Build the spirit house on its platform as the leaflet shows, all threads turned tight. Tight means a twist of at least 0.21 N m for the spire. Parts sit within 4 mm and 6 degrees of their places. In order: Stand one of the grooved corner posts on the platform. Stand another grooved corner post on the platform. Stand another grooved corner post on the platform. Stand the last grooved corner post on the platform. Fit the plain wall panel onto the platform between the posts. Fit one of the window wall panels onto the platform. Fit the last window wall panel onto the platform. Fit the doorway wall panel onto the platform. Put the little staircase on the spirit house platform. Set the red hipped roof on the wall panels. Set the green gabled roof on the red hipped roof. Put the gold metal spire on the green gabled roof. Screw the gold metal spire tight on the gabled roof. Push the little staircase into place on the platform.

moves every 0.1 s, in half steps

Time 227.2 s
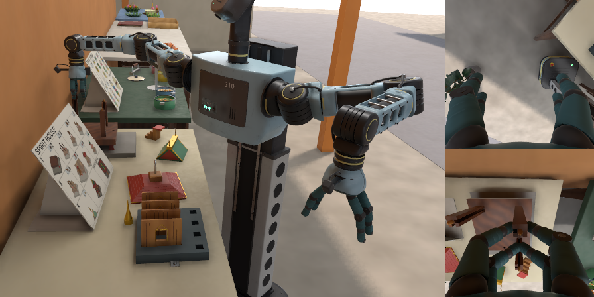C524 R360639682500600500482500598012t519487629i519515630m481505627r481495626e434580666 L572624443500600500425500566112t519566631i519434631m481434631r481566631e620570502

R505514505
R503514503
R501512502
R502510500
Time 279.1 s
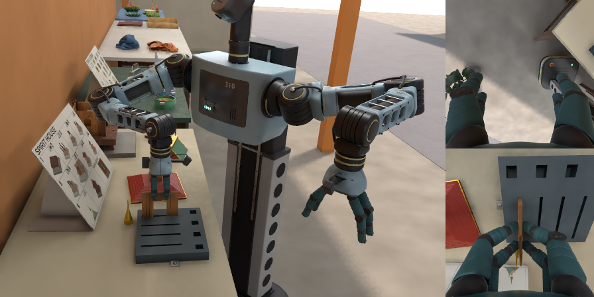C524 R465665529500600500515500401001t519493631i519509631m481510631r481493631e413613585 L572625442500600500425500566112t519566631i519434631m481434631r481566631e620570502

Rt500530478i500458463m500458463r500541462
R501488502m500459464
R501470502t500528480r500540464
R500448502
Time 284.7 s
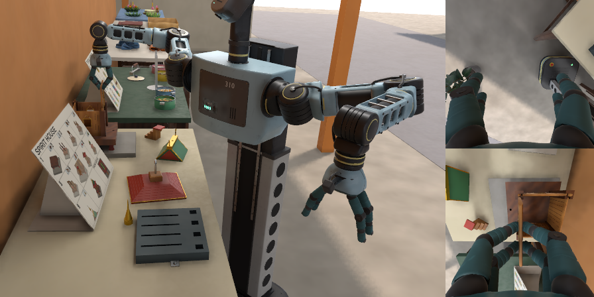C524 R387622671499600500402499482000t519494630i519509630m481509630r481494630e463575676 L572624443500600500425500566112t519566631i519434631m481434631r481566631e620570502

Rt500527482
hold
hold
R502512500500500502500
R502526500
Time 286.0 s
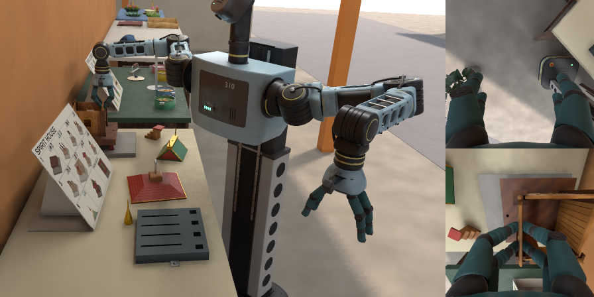C524 R388644671498600500402498482000t519494630i519509630m481509630r481494630e465581677 L572624443500600500425500566112t519566631i519434631m481434631r481566631e620570502

R500538500
R500526500t500521488i500465474m500466474r500533474
Rt500507497i500486494m500487494r500513494
Rt500499500i500501500m500501500r500499500
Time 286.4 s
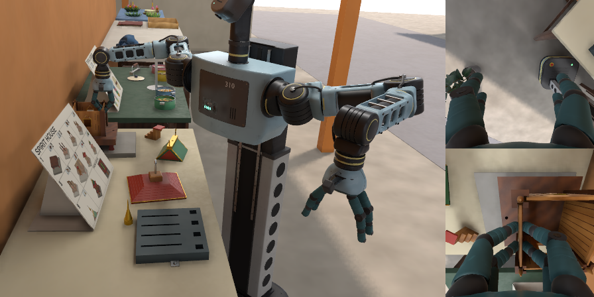C524 R388647671498600500402498482000t519493630i519509631m481509630r481493631e464582677 L572624443500600500425500566112t519566631i519434631m481434631r481566631e620570502

Rt500497500i500503500m500503500r500497500
Rt500496500i500505500m500505500r500495500
R500502500t500491500i500509500m500509500r500490500
Rt500491500
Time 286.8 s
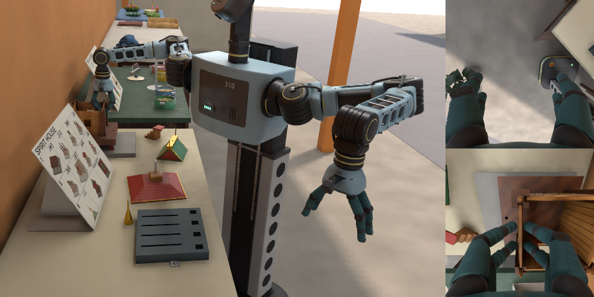C524 R387648671498600500402498482013t519486630i519516631m481516631r481486631e464582677 L572624443500600500425500566112t519566631i519434631m481434631r481566631e620570502

Rt500494500i500504500m500504500
hold
Rr500499500
R500496500
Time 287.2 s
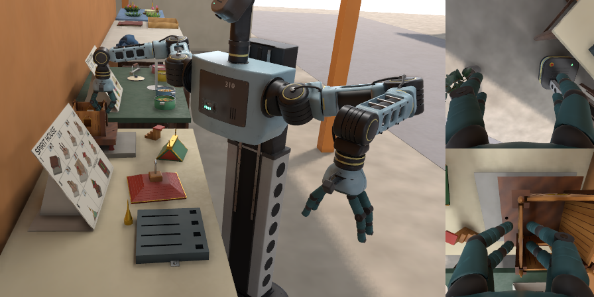C524 R388648671498600500402498482020t519482630i519519631m481519631r481482631e464582677 L572624443500600500425500566112t519566631i519434631m481434631r481566631e620570502

R500482500
R500462500t500493500i500507500m500507500r500493500
R500440500t500481500i500518500m500518500r500481500
R501428496500502500500i500518500
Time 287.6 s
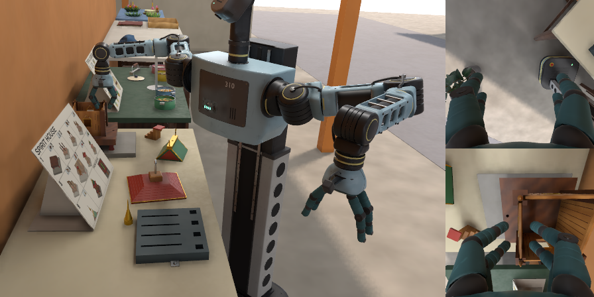C524 R388642671498600500402498482040t519471631i519528631m481528631r481472631e465581677 L572624443500600500425500566112t519566631i519434631m481434631r481566631e620570502

R498432481500514498500t500488500m500513500
R494446464500530498500
R490460440500550498500
R485472424499566498500e470492495
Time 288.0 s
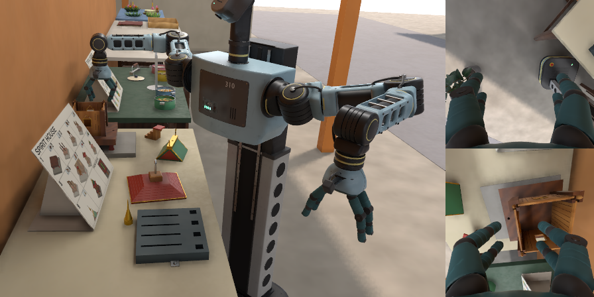C524 R387633665498600500400498499057t519464631i519537631m481537631r481463631e464578676 L572624443500600500425500566112t519566631i519434631m481434631r481566631e620570502

R483480418499570498500
R482486420499568498500
R486488429500554498500
R490492440500538498500
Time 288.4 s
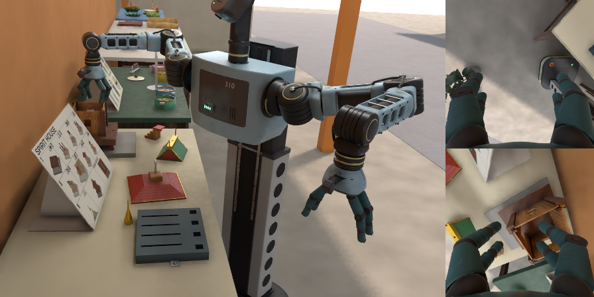C524 R384630653500600501406500534057t519464631i519537631m481537631r481463631e458576675 L572624443500600500425500566112t519566631i519434631m481434631r481566631e620570502

R495494462500522500500
R497498479
hold
hold
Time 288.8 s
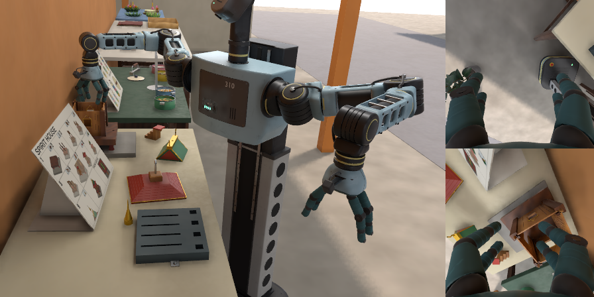C524 R383630649500600500408500540057t519464631i519537631m481537631r481463631e455576675 L572624443500600500425500566112t519566631i519434631m481434631r481566631e620570502

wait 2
L500498500
L500494500
Re500494500 L500488500e500490500
Re500486500 L500482500e500482500
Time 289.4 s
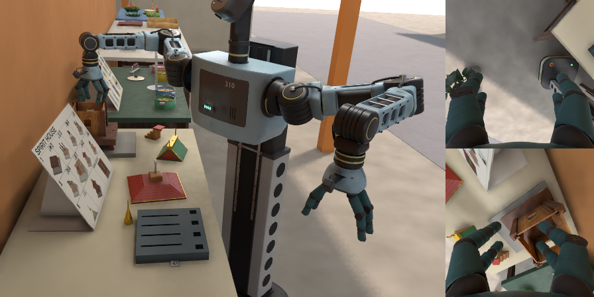C524 R383630649500600500408500540057t519464631i519537631m481537631r481463631e455576675 L572623443500600500425500566112t519566631i519434631m481434631r481566631e620570502

R500502500e500480502 L502478500e500474500
Re500474502 L502472500e500470500
R502502500e500472502 L502468500e500466500
Re500466500 L500462500e500462500
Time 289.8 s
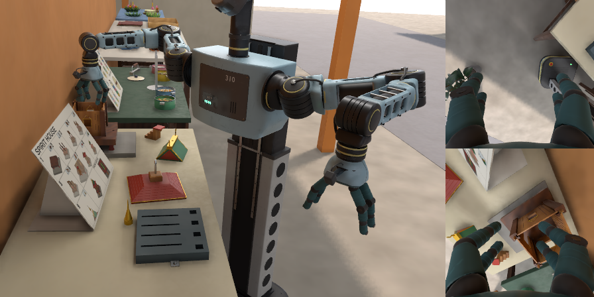C524 R383630649500600500408500540057t519464631i519537631m481537631r481463631e455572675 L572619443500600500425500566112t519566631i519434631m481434631r481566631e620565502

Re498462500 L500458500e500456500
Re496458499 L500454500e500452500
R500500500e496456501 L500450500e500448500
Re494454501 L500446500e500446500
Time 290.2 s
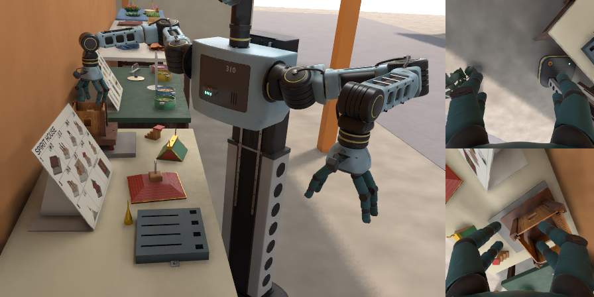C524 R383630649500600500408500540057t519464631i519537631m481537631r481463631e455566675 L572611443500600500425500566112t519566631i519434631m481434631r481566631e620558502

Re492452498 L500444500e500444500
Re492452498 L502442500e500446500
Re492452498 L502440500e500446500
Re490454498 L502438500e500446500
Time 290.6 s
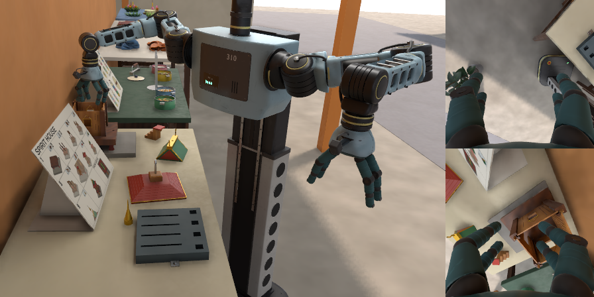C524 R383631649500600500408500540057t519464631i519537631m481537631r481463631e453559674 L572602443500600500425500566112t519566631i519434631m481434631r481566631e620550502

Re488454497 L500438502e500446500
Re488454497 L500440502e500446500
Re488454497 L500444500e500446500
Re486456497 L500446500e500446500
